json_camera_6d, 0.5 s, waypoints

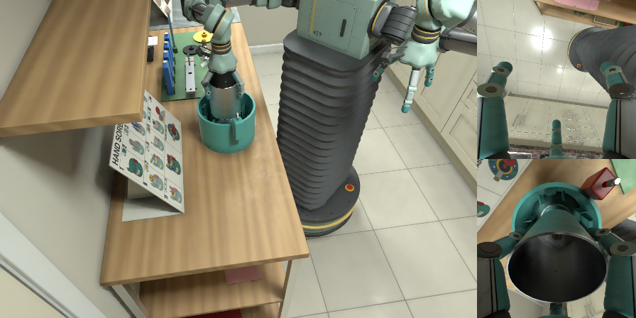R -46 -232 1144, 4 66 75, 89 -36 28, 101, tips 0 -58 147, 52 29 147, -50 28 147. L 447 -192 929, 3 66 75, -74 -49 46, 142, tips 0 82 147, 71 -41 147, -71 -41 147. Base. Camera 1780, -3 -66 -75
{"right": {"position": [-0.046, -0.232, 1.144], "rotation": [-0.454, -0.655, 0.604, 0.890, -0.361, 0.278], "gripper": 0.101, "thumb": [0.000, -0.058, 0.147], "index": [0.052, 0.029, 0.147], "middle": [-0.050, 0.028, 0.147]}, "left": {"position": [0.447, -0.192, 0.929], "rotation": [-0.671, 0.569, -0.476, -0.741, -0.490, 0.458], "gripper": 0.142, "thumb": [0.000, 0.082, 0.147], "index": [0.071, -0.041, 0.147], "middle": [-0.071, -0.041, 0.147]}, "base": [0.000, 0.000, 0.000]}

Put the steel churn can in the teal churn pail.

{"right": {"position": [-0.045, -0.188, 1.194], "rotation": [-0.454, -0.654, 0.605, 0.890, -0.360, 0.278], "gripper": 0.086, "thumb": [0.000, -0.040, 0.146], "index": [0.020, 0.014, 0.142], "middle": [-0.020, 0.014, 0.142]}, "left": {"position": [0.447, -0.192, 0.929], "rotation": [-0.671, 0.568, -0.477, -0.741, -0.490, 0.459], "gripper": 0.142, "thumb": [0.000, 0.082, 0.147], "index": [0.071, -0.041, 0.147], "middle": [-0.071, -0.041, 0.147]}, "base": [0.000, 0.000, 0.000]}
